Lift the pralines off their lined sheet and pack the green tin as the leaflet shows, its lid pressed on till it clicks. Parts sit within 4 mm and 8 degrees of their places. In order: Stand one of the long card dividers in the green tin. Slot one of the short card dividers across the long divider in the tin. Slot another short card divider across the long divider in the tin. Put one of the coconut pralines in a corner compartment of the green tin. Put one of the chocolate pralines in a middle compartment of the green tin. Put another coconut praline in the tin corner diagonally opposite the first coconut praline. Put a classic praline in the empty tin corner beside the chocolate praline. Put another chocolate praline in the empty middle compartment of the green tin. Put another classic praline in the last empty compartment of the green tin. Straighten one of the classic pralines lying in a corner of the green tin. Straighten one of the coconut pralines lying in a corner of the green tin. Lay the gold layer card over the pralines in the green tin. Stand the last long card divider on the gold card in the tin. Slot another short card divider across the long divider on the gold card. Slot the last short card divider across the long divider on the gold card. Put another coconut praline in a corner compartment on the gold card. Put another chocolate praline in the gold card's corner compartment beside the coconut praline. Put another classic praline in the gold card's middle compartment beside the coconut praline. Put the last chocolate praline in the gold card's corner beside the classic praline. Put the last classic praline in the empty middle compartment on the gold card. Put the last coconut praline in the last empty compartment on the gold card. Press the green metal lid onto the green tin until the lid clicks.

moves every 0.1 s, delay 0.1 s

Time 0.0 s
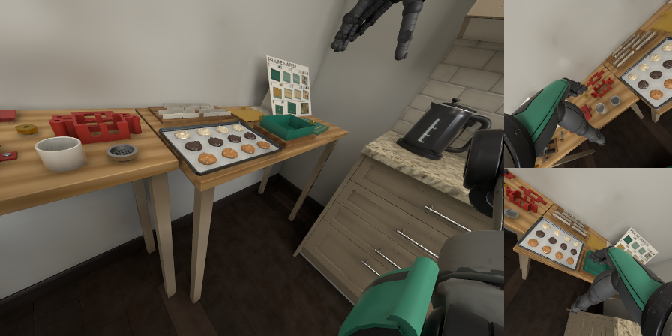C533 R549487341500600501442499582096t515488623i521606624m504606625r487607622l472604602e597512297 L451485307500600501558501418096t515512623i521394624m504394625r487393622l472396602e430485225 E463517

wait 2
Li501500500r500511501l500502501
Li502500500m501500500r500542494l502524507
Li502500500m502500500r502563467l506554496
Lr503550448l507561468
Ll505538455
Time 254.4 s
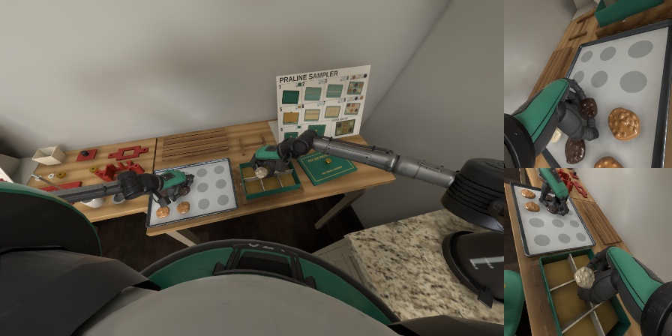C556 R508632336491599489417498556028t515517624i515576625m507544570r490540563l479539557e595562277 L431653325500600500446500416025t516481607i516426607m506456569r490460561l479460555e375551256 E508556

R539501522 L501490500m500500498r500499498l500499498
R540501523e506497496 L501488500
R532501519e504497498 L500486500
R522500513 L500484500
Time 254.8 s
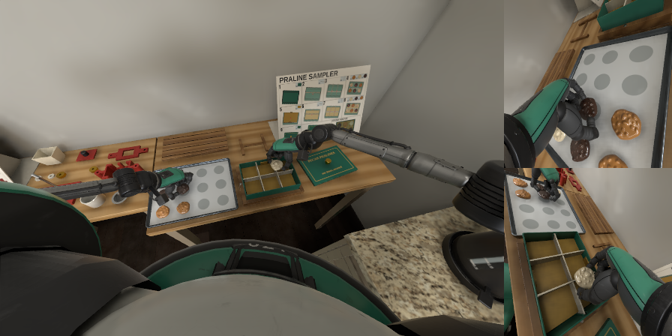C556 R525633345491599489417498556028t515517624i515576625m507544570r490540563l479539557e599561275 L431648325500600500446500416025t516481606i516425608m506456567r490459559l478459553e374547256 E508556

R512500506 L500490499
R504500502 L500496499
hold
hold
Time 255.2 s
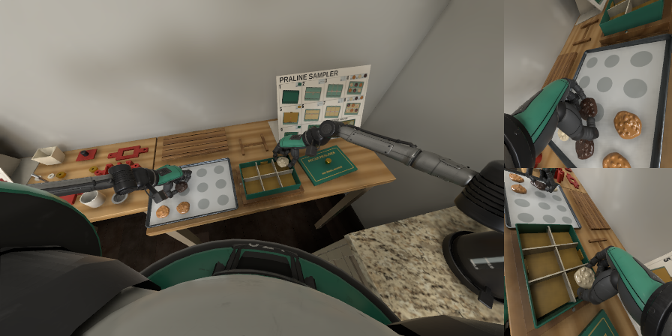C556 R529633347491599489417498555028t515517624i515576625m507544570r490540563l479539557e599560275 L431645325500600500446500416025t516481606i516425608m506456567r490459559l478459553e373543256 E508556

hold
R501504501500501500500
R502509502
R502511501
R501510500
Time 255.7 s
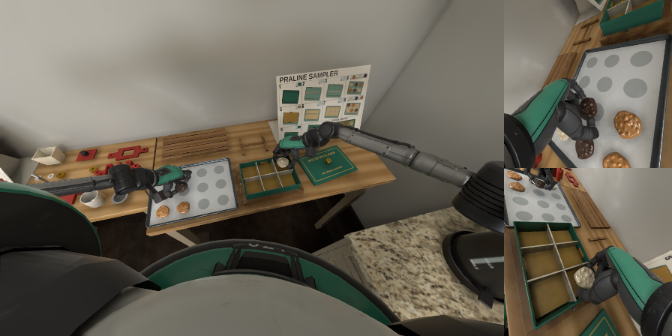C556 R529635348491599489417498556028t515517624i515576625m507544570r490540563l479539557e598561275 L431645325500600500446500416025t516481606i516425608m506456567r490459559l478459553e373543256 E508556

hold
hold
R500501500
hold
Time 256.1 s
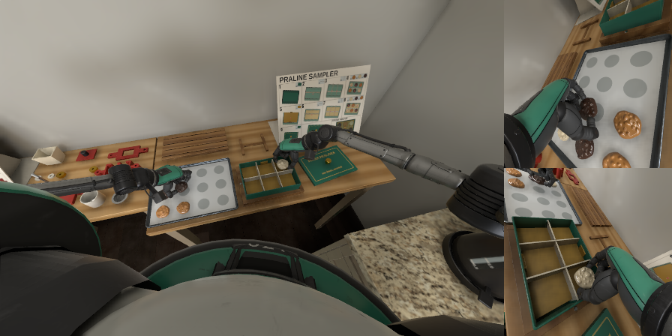C556 R530637348491599489417498556028t515517624i516576625m507544570r490540563l479539557e598563275 L431645325500600500446500416025t516481606i516425608m506456567r490459559l478459553e373543256 E508556

Rt501502500 L502498501
Rt500501500i500499500 L509493502
Rt500499500i500501500 L519486503500499500500
Rt500499500i500502500 L531480504500498500500
R500498500t500498500i500503500 L540476505500498500500
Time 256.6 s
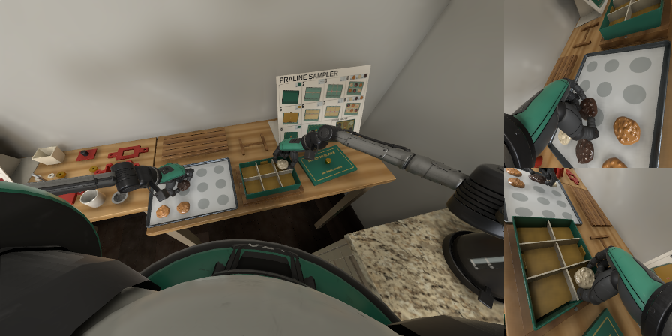C556 R530637348491599489417498556029t515516624i516576625m507544570r490540563l479539557e598563275 L435642325500600500447500415025t516481606i516425608m506456567r490459559l478459553e374544256 E508556

R501490501 L546478505500498500500
R503480502t500498500 L549483506500498500500e513535510
R510472499503500498500i500501500m500500501r500500501l500500501 L551489506501498500500
R520471494505500496500m500500502r500500502l500500502 L552493507501498500500
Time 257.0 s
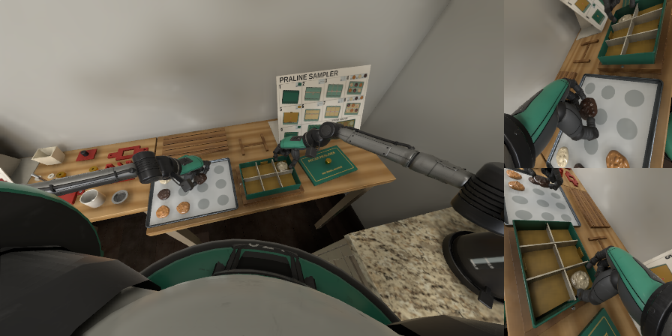C556 R530633348491599489417498556032t515514624i516578625m507544570r490540563l479539557e599561274 L454633328500600499450499414025t516481606i516425608m506456567r490459559l478459553e377555259 E508556

R530474489505500495500m500500503 L552497506500498500500
R536478487505500495500i499501500r500500502e527480478 L553499506500498500500
R532484489504500496500m500500502 L553500506501498500500
R522490492503500498500 L552500506501498500500
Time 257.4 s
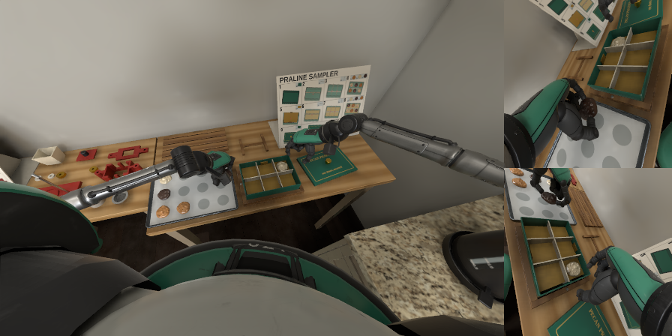C556 R542622345498600498417499556032t515514624i515579625m506544573r490540565l478539559e610553267 L477632330500600499452499412025t516481606i516425608m506456567r490459559l478459553e392576266 E508556

R511495497 L552500506500498500500
L550501506500498500500e545520518
R500500500 L539508505
L526515504501499499500
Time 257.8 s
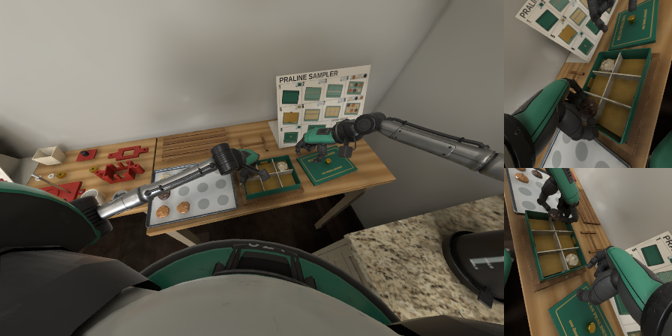C556 R548619343500600501417499556033t515514624i515580625m506544574r490540566l478539559e614550262 L500632333500600499455499411025t516481606i516425608m506456567r490459559l479459553e411588274 E508556

L513517501
L504514499
L499508499
Rl500500501
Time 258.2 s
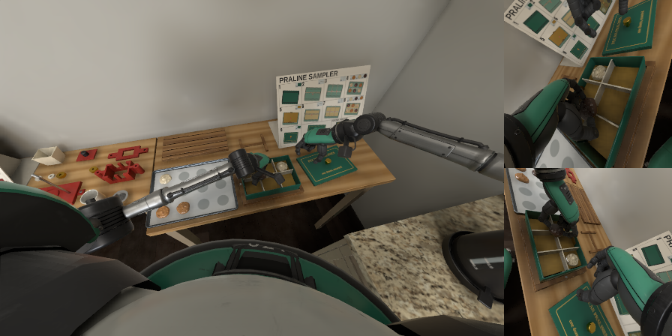C556 R548619343500600501417499556033t515514624i515580625m506544574r490540566l478539559e614550262 L507638334500600500456500410025t516481606i516425608m506456567r490459559l479459553e418591274 E508556

hold
hold
Rt500497500i500503500 L500500500t499499500i500502499
Lt500499500i500501500
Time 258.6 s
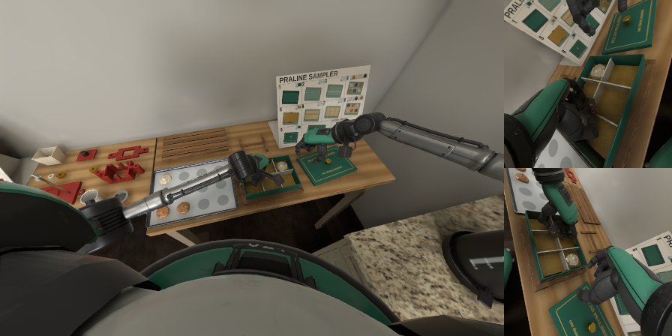C556 R548619343500600500417499556033t515514624i515580625m506544574r490540566l478539560e614550262 L507639334501600500456500410025t516481606i516425607m506456567r490459559l479459553e418591274 E508556

Lt499501500i500499500
Lt499502500i500498500
Lt499503501i500497500
Lt500503502i499497501
Lt500504504i499495504m500500503r500500502l500500502
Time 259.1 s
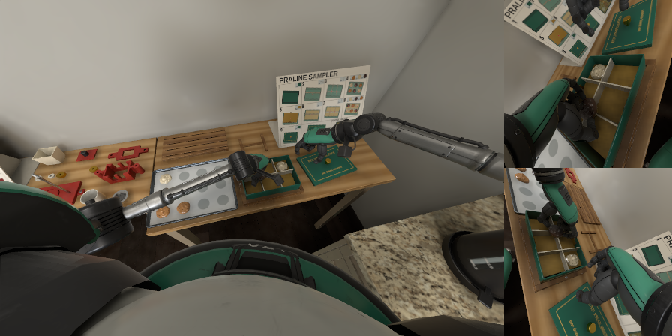C556 R548619343500600500417499556037t515511624i515582625m506544574r490540566l478539560e614550262 L507639334501600500456500410028t515483607i516423607m506456567r490459559l479459553e418591274 E508556

Lt500504503i499496504m500500505r500502503l500500503
Lt500503502m500500506r500502503l500502505
Li500500501r500501503l501502503
Lm500500503l501501503
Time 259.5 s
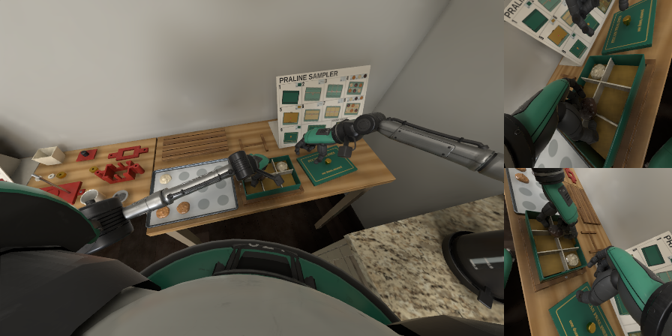C556 R548619343500600501417499556037t515511624i515582625m506544574r490540566l478539560e614550262 L507639334501600500456500410035t515487610i515418612m506456571r490460562l478460556e418591274 E508556

Lr500500502
R494501499499500500500 L499494500r500500502
R483503496498500501500 L496485499
R470505493497499502500 L486481495r500499501
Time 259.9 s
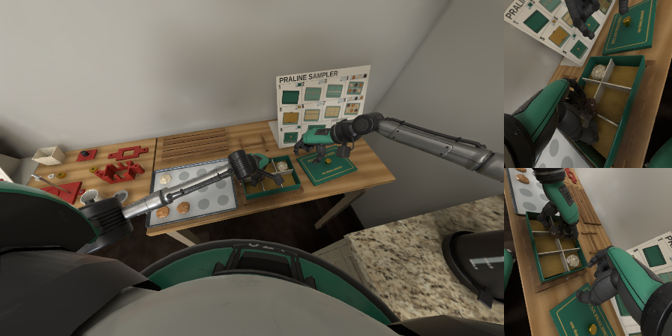C556 R545620342499600499417500556037t515511624i515582625m506544574r490540566l478539560e613551264 L506636334501600500456501410035t515488611i515419612m506456574r490461565l479461559e417591274 E508556

R458507491496499503500 L471485489500502501500r500499501
R451507490496500504500 L460491485500503501500
R449507489496500504500 L455496483499504500500
R456507490496500503500e483507516 L454499482499504500500
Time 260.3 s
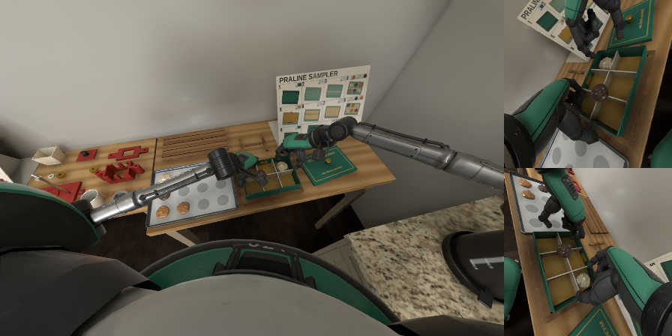C556 R528623338494600494417499556037t515511624i515582625m506544574r490540566l478539560e608554268 L494632329500600501453501412035t515488611i515419612m506456574r490460566l479461559e407587270 E508556

R468505493497500502500e486504513 L454500482499503500500
R482503496498500502500e491503508 L454500482500503500500
R493501498 L454499482500504500500
L454500481499504500500
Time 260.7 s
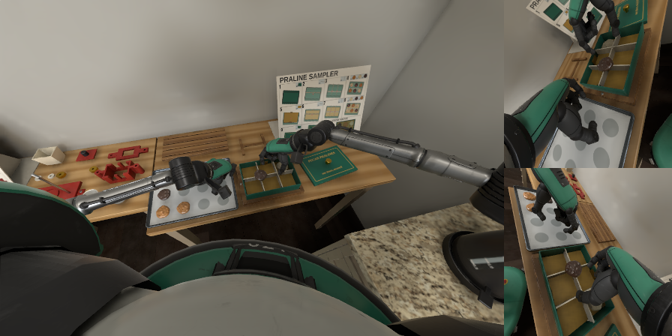C556 R516625335492599489417499556037t515511624i515582625m506544574r490540566l478539560e602557274 L473632321500600501448501414035t515488611i515419612m506456574r490460566l479461559e387572261 E508556

L454501482499503500500
L455505483499503500500
R500500500 L455511483499504501500
L458517484500504501500
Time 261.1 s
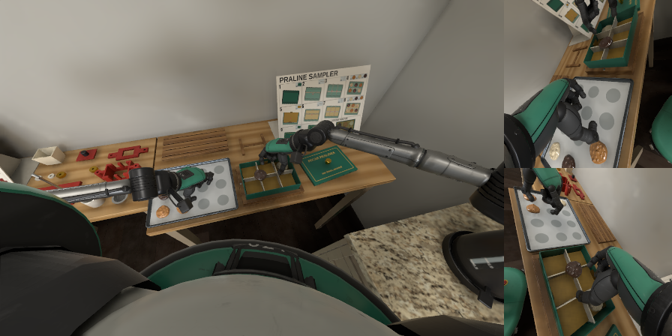C556 R516625335491599489417499556037t515511624i515582625m506544574r490540566l478539560e602557274 L453633314500600500444500417035t515488611i515419612m506456574r490460566l479461559e374548256 E508556

L462522486500503500500
L469522488499502500500
L477518491499502500500
L487511494
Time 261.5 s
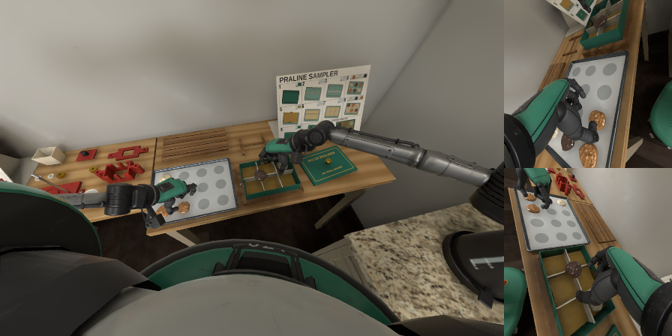C556 R516625335491599489417499556037t515511624i515582625m506544574r490540566l478539560e602557274 L438642308500600500440500420035t515488611i515419612m506456574r490460566l479461559e372535255 E508556

L494504498
hold
L500500500
hold
hold
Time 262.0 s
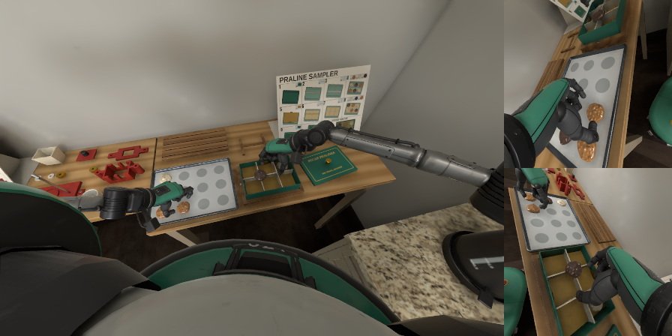C556 R516625335491599489417499556037t515511624i515582625m506544574r490540566l478539560e602557274 L435644307500600500440500420035t515488611i515419612m506456574r490460566l479461559e372534255 E508556

hold
R490505499 L499508501
R481511499 L498517501
R479515499 L499518501
R481517499 L499515500
